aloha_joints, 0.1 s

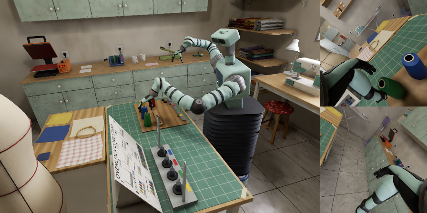R joints 140 116 -107 128 -130 103 -150, 400 -400 1141, 0 0 -100, 91 -42 0, 81, tips 13 -10 103, 18 89 104, 3 90 105. L joints 71 51 -41 86 77 -107 92, 639 248 998, 0 0 -100, -95 -32 0, 57, tips 12 -4 105, 20 -74 106, 5 -74 105. Torso joints 230. Base. Camera 488 1316 1607, 5 -88 -48, -100 -3 -4
[1.231, 0.884, -0.722, 1.508, 1.352, -1.865, 1.604, 0.71, 0.012, -0.004, 0.105, 0.020, -0.074, 0.106, 0.005, -0.074, 0.105, 2.444, 2.026, -1.873, 2.240, -2.273, 1.803, -2.625, 1.00, 0.013, -0.010, 0.103, 0.018, 0.089, 0.104, 0.003, 0.090, 0.105, 0.230, 0.000, 0.000, 0.000]

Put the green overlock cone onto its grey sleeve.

[1.222, 0.883, -0.723, 1.510, 1.343, -1.855, 1.601, 0.71, 0.012, -0.004, 0.105, 0.020, -0.074, 0.106, 0.005, -0.075, 0.105, 2.444, 2.026, -1.873, 2.240, -2.273, 1.803, -2.625, 1.00, 0.013, -0.010, 0.103, 0.018, 0.089, 0.104, 0.003, 0.090, 0.105, 0.230, 0.000, 0.000, 0.000]
